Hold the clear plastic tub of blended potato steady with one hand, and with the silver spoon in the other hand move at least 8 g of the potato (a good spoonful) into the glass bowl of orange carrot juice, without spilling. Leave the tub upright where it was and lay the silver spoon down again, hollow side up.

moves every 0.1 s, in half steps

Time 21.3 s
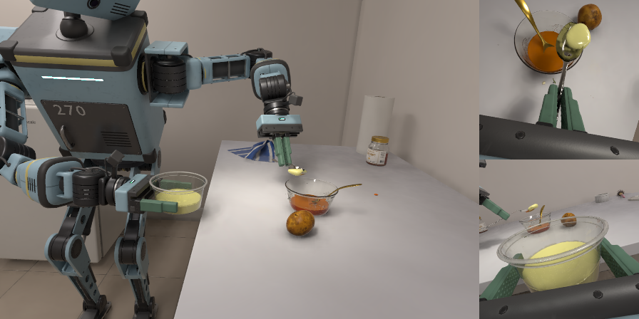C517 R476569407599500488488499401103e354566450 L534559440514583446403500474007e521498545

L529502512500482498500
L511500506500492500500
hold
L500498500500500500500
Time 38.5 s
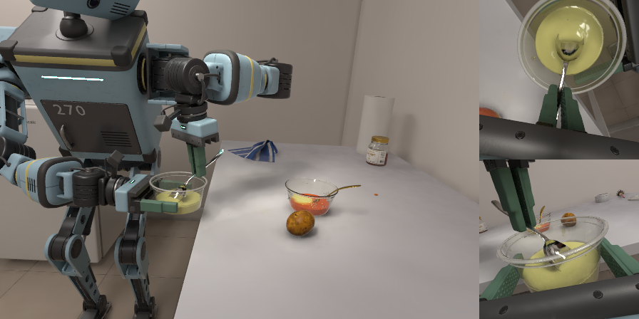C517 R476570407599500488488499401103e354566450 L482559417512599510432501573007e527509470

L505494505448500558500
L514486514441500565500
L514486514441498567500e517506688
L513484510451498552500e499512645
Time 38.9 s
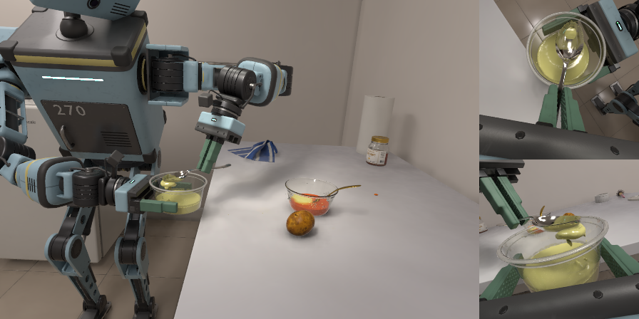C517 R476570407599500488488499401103e354566449 L484558419464587466431500572007e534510506

L511476508472498529500
L515480508491494509500
L527492510500484502500
L548502519502470500500
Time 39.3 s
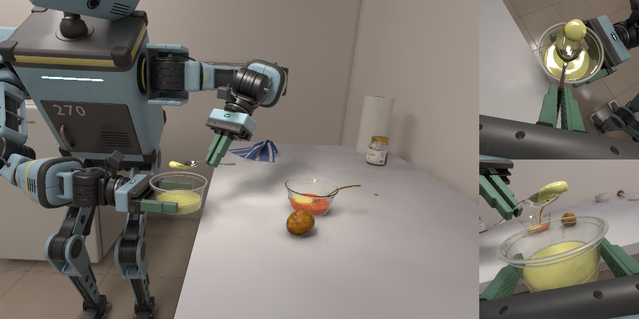C517 R477570407599500488488499401103e354566449 L489554421461581456425500566007e532511519

L569506525502458498500
L581508529502450498500e482500572
L587508532502446498500e479502570
L590508534502444498500e477498566
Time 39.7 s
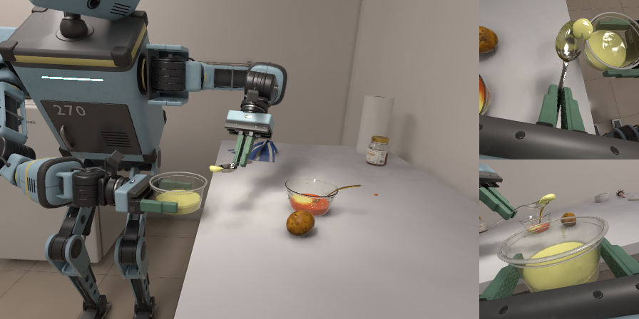C517 R476570407599500488488499401103e354566449 L507556428481582446406500533007e528511533

L590508536502444500500e476494555
L590510536502444500500e477494547
L590510536502444498500e481494540
L584508536502448498500e484494530
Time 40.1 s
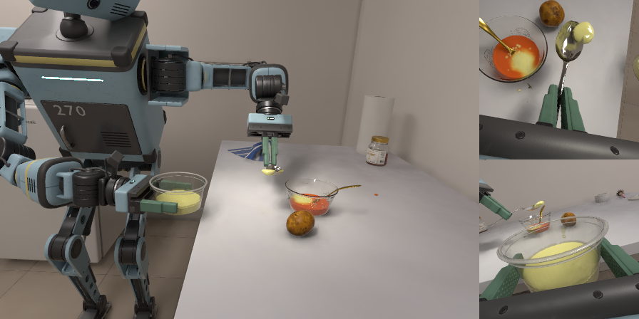C517 R476570407599500488488499401103e354566449 L526558436505583444400500491007e523510543

L572506532500456498500e487496522
L557506524500466498500e492498513
L542502518500474498500e495500507
L525502511502484500500
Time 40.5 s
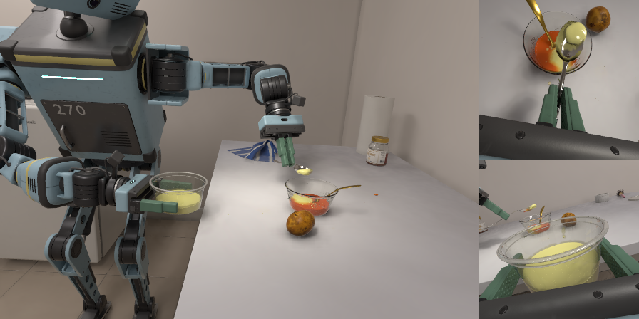C517 R476570407599500488488500401103e354566450 L537559441519583447405501468007e521509547

hold
L502500500500498500500
hold
hold
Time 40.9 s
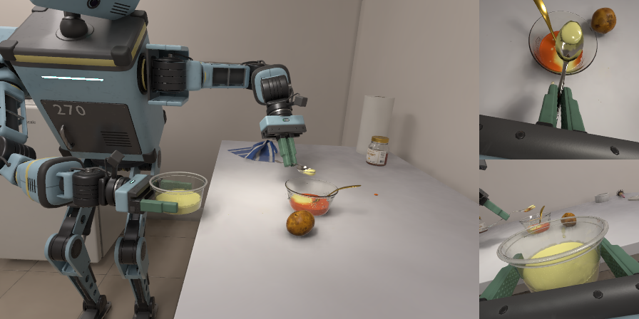C517 R476570407599500488488499401103e354566450 L538559441519583448406501466007e521509547

hold
hold
hold
hold
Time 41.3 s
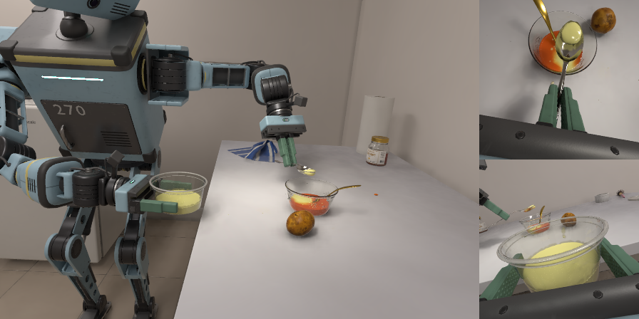C517 R476570407599500488488499401103e354566450 L538559441519583448406501466007e521509547

hold
L500498500500500514500
L498498500502498533500
L498498500503494553500e508514487
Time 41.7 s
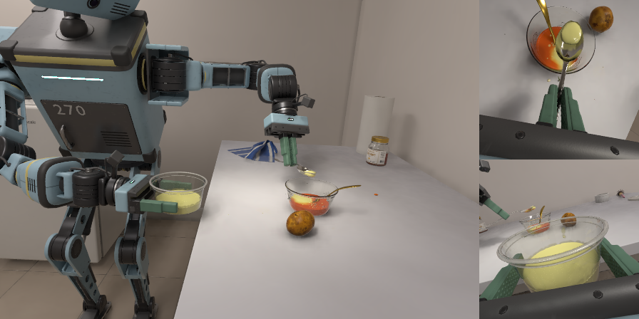C517 R476570407599500488488499401103e354566450 L538559441506586449408485465007e521509546

L496494499503492569500
L494490497501492579500
L495490495501490583500e519528462
L495492495503484585500e517532464
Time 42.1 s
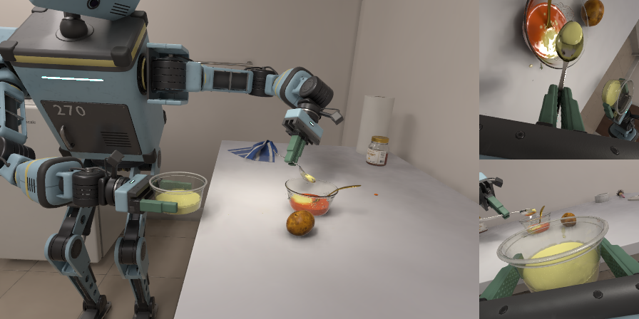C517 R476569407599500488488499401103e353566449 L537557441459575448435436459007e525514540

L495492493503478583500e512526467
L497494494503474581500e507524477
L499494492504472577500
L501496492505474567500e497538492
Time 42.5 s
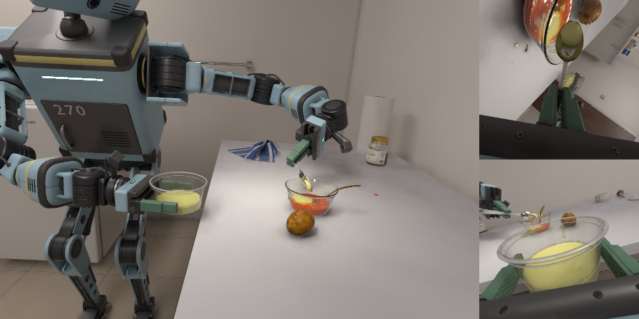C517 R476570407599500488488499401103e354566450 L536556439435547441483415451007e527519534

L501498492504476557500e492554497
L501498494502482543500e490550501
L503496496502488529500
L500480498
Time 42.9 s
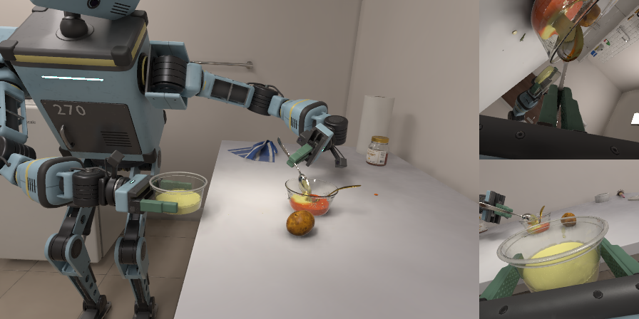C517 R476570407599500488488499401103e354566450 L537554438431525432520417448007e525528534

L500470500499498504500
L498494502
L498520502
L500504500
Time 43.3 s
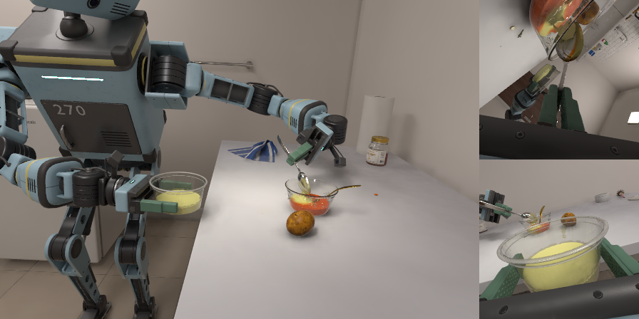C517 R477570407599500488488499401103e354566450 L537554438431524432521417449007e525528534

L502478500
L500494500
L498522500
L500506500500500500500
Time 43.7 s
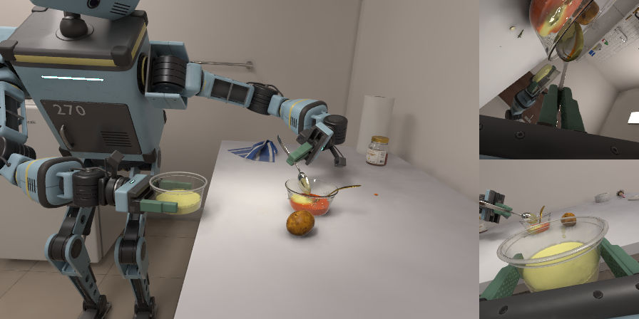C517 R476570407599500488488499401103e354566450 L537554438431525432521417449007e525528534

L502478500
L500494500
L498524500
L500526500
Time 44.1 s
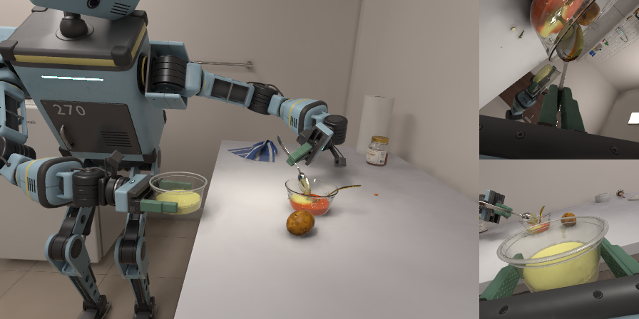C517 R476570407599500488488499401103e354566450 L537555438431525432521417449007e525528534

hold
hold
hold
hold
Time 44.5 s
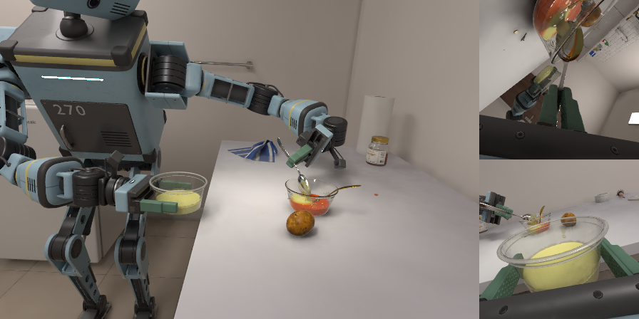C517 R476570407599500488488499401103e354566450 L537555438431525432520417449007e525528534

hold
hold
L500500502499504490500
L500500502499510480500e503496496
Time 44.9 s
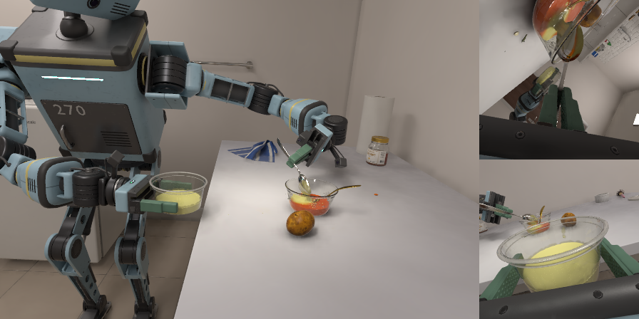C517 R476570407599500488488499401103e354566450 L537555438431527433517416449007e525528534

L497500504498514467500
L497500506496518455500
L497500508496524441500
L499500508495528433500
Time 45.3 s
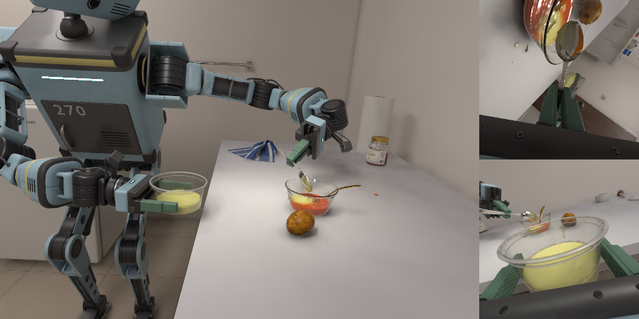C517 R476570407599500488488499401103e354566449 L536556439435548441482415450007e526524534

L501500506495528431500e499484510
L503498506495524433500
L503496504496516439500
L501496504497512447500
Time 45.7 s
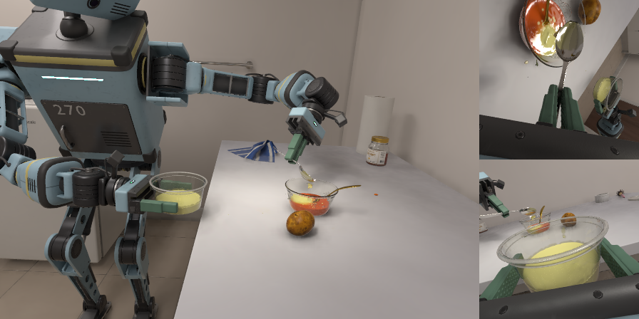C517 R476570407599500488488499401103e354566450 L537556441461577449432439460007e525520538

L502496502498508457500e494490515
L502496500499506466500
L502494498498504471500
L499496496500500472500
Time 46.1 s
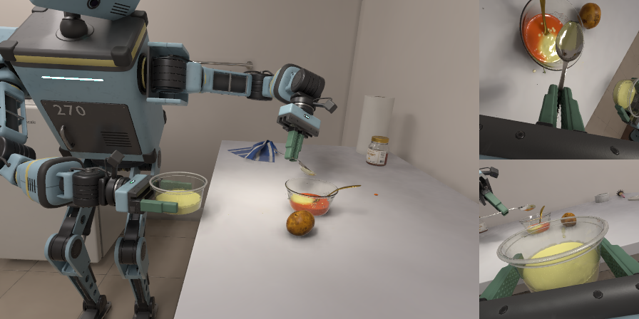C517 R476570407599500488488499401103e354566450 L537555441480584450417458463007e524518541

L496496481501494464500e502488500
L491496462504486458500e510482483
L483496431507472465500e530476441
Re500500500 L476500408508460473500e540474396
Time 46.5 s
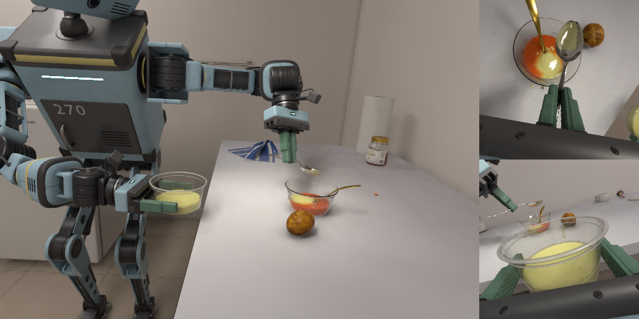C517 R476569407599500488488499401103e354566450 L535554430511588453416483449007e527514536

L474504394508452483500e541476358
L471508387509444493500e530486335
L469506383507440495500
L469508385507442495500
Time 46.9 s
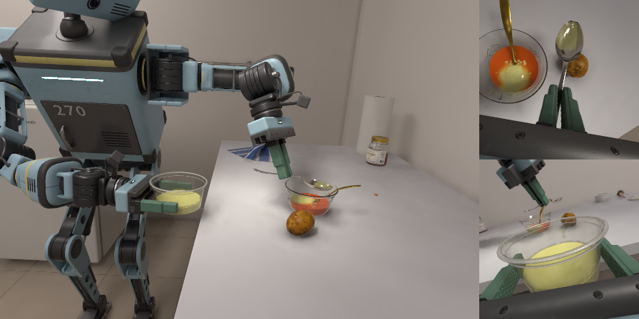C517 R476570407599500488488499401103e354566449 L529556405533589469443493418007e534510501

L467506387506442497500
L467508387506442497500e449496326
L468508391506444497500e431492337
L469506399504448497500e422494360
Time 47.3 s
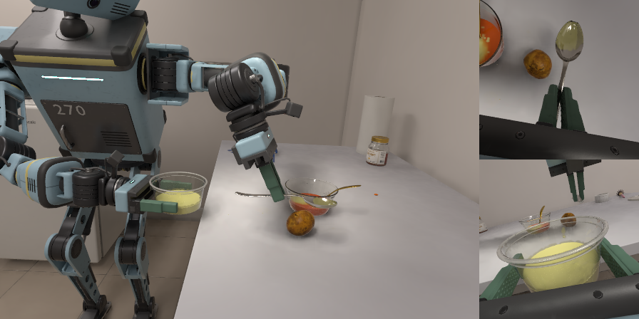C517 R476570407599500488488499401103e354566450 L522558381543590491482498402007e524509464

L476530426503460496500
L484560453503474496500
L495574477
L501570492500496500500
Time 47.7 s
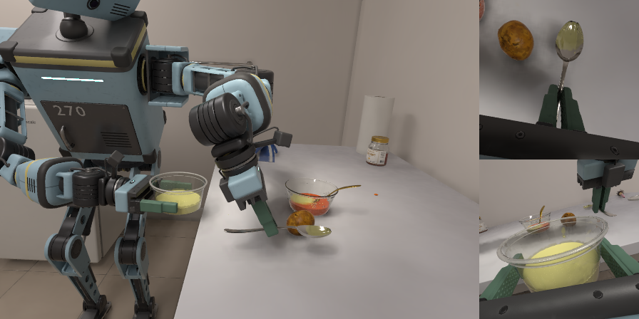C517 R476570407599500488488499401103e353566449 L519569372546589500499501400007e513513447

L502556500
L500540502500500500525
L500524500
hold
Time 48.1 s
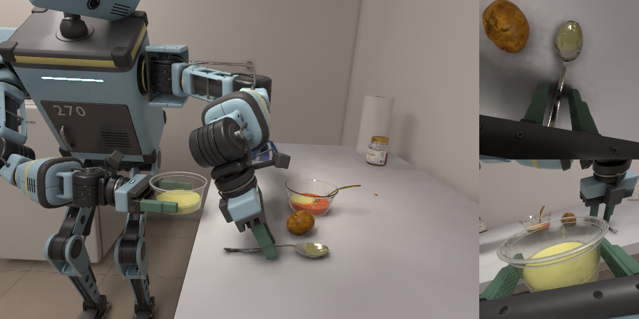C517 R476570407599500488488499401103e353566449 L519578371546589500499501400032e512517446

hold
hold
hold
hold
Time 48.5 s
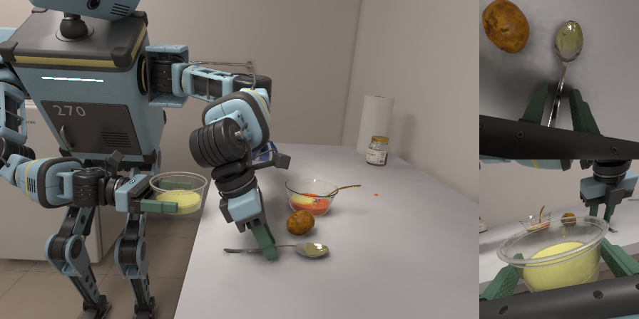C517 R476570407599500488488499401103e353566449 L519578371546589500499501400032e512518446

hold
hold
hold
hold
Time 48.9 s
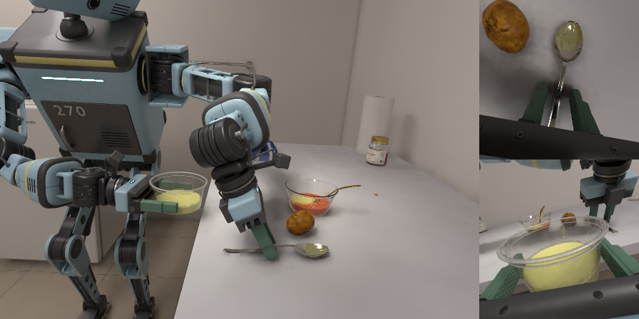C517 R476570407599500488488499401103e354566449 L519578371546589500499501400032e512517446

hold
L500474500
L498446502498504502500e511472510
L488428511499516506500e523464523
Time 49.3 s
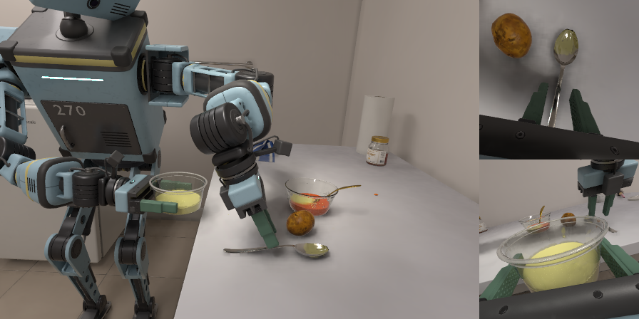C517 R476569407599500488488499401103e354566449 L519570372545589498497500400032e513515447

L479422521501530510500e535468539
L470420530500546514500e545472556
L461426537502558518500e546474565
L456448543501564520500
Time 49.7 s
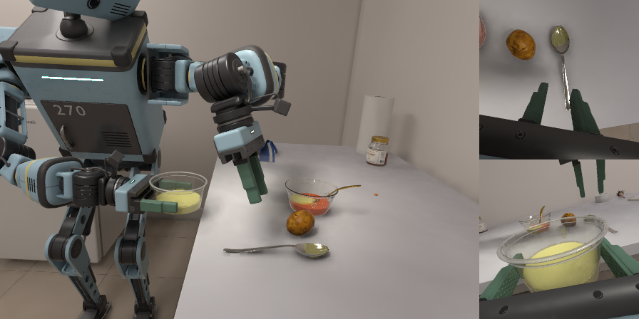C517 R476570407599500488488499401103e354566449 L511554379531594484461497408032e521508458

L454476544501566520500
L451490546501568520500
L449496548501570520503
L449496550501570522500
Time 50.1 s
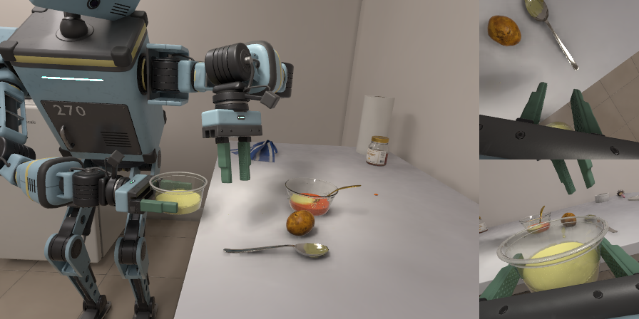C517 R476570407599500488488499401103e354566449 L501551389506596474421489440035e528508472

L451496550501568522500
L453496548501566520500
L455496546502562518500
L462496543502554516500
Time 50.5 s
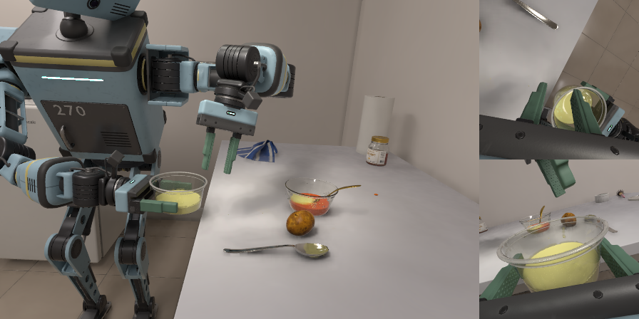C517 R476570407599500488488499401103e354566449 L492550398483596477405478478035e531509482

L467496538502548514500
L474506531500538512500
L481518524501528510500
L490532515501516504500
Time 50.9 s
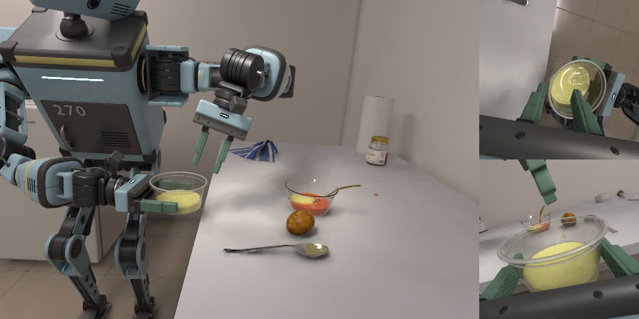C517 R476570407599500488488499401103e354566449 L486552406468593485405469507035e532510486

L496538503
L498526500
hold
hold
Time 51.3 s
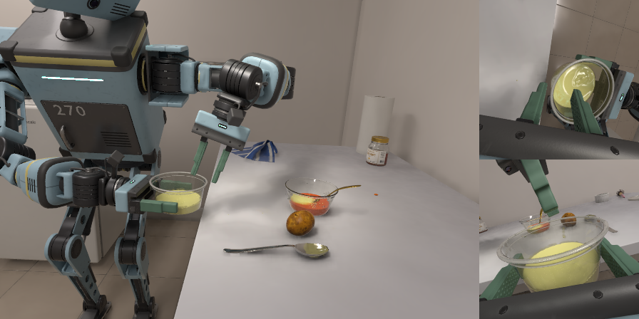C517 R476570407599500488488499401103e354566449 L485557406468594485405469508035e532510486

hold
L504508501500500500497
L506520501
L500530500500500500493
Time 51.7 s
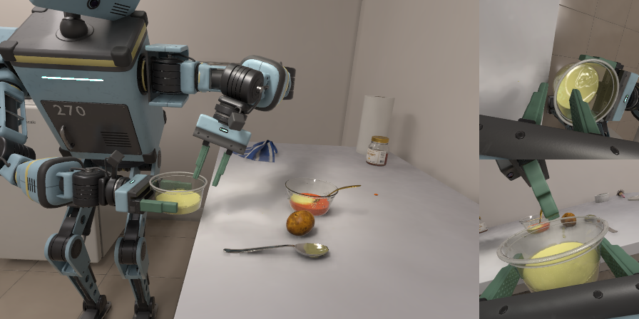C517 R476570407599500488488499401103e354566449 L486560406468594485405469508028e532511486

L494534499500500500494
L494530501
L496520501500500500474
L498510502
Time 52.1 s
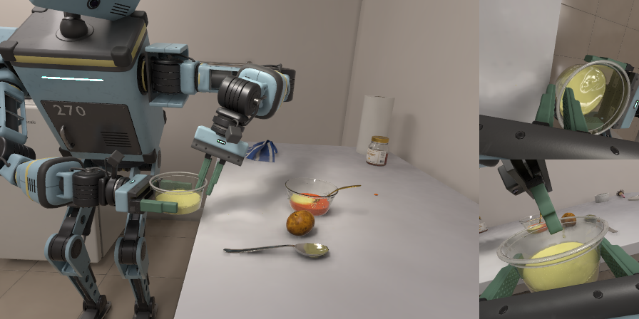C517 R476570407599500488488499401103e354566449 L485565406468594485405469508008e532512486

hold
hold
hold
hold
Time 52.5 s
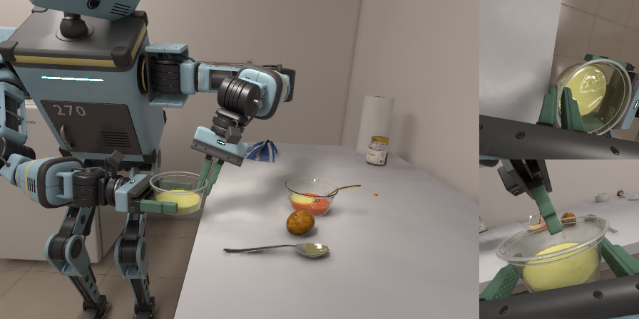C517 R476570407599500488488499401105e354566449 L485565406468594485405469508007e532512486

R500498500500500500510
hold
hold
hold
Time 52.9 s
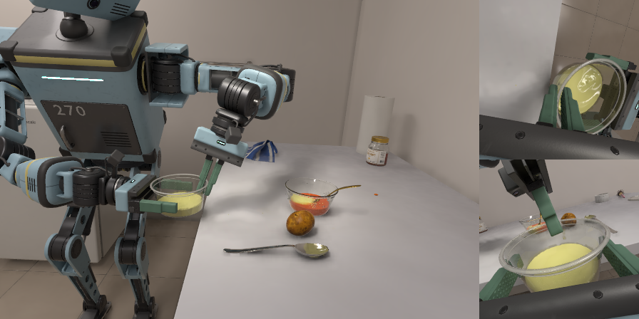C517 R477569407599500488488499401110e354566449 L485566406468594485405469508007e532512486

R490506501
R471516504
R449518507
R426510510
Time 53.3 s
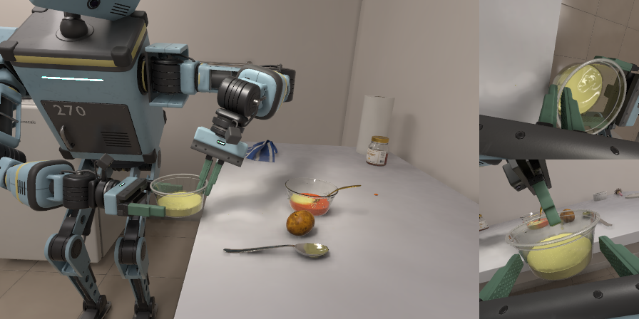C517 R468572408599500487487499401110e347569449 L485566406468594485405469508007e532512486

R414504513 L511498508
R410500512 L530498520
R413500515 L553496537
R419500513 L574496552
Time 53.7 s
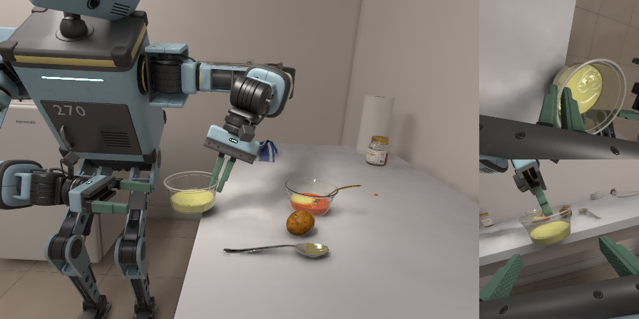C517 R449572410599501487487499401110e326571447 L493565412468594485405469508007e533511492

R432500511 L582494564500498500500
R447498507e467506508 L586494568e502494587
R467498506e470502510 L583496574e496500586
Re487500504 L578500579500500500500
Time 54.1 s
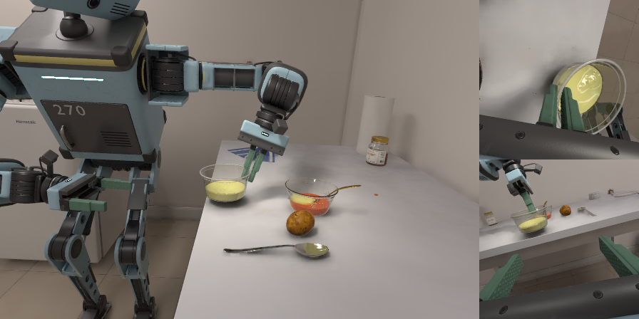C517 R439572411599500487487499401110e314571448 L511564427468594485405469508007e533509511

L571502586
L564504591
L558504593
L552506592e473496579
